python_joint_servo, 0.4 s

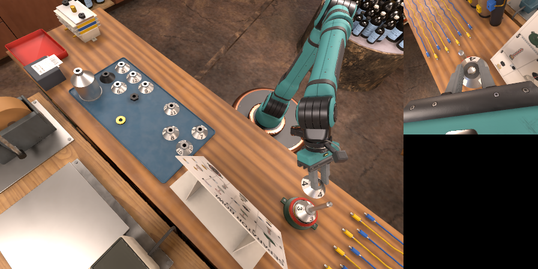R joints -33 -6 96 37 64 121, 529 448 268, 8 69 -72, 99 -11 0, 30. Base. Camera 961 377 874, -31 -35 -88, -84 53 8
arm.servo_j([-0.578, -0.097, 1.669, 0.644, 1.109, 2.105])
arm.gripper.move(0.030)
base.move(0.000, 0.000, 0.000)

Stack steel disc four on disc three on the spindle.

arm.servo_j([-0.704, -0.057, 1.664, 0.607, 1.002, 2.195])
arm.gripper.move(0.000)
